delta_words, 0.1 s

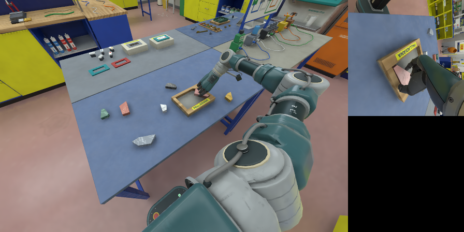R 174 505 557, -24 89 40, -59 19 -79, 30, tips 15 16 125, 15 78 126, 6 43 74, -10 41 65, -22 40 59. Base. Camera 547, 0 81 59, 100 0 0

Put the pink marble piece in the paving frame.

R up 1 away 1 tipaway 0 open 1t500499500i499501500m500500501r500500501l501500501 B500500500
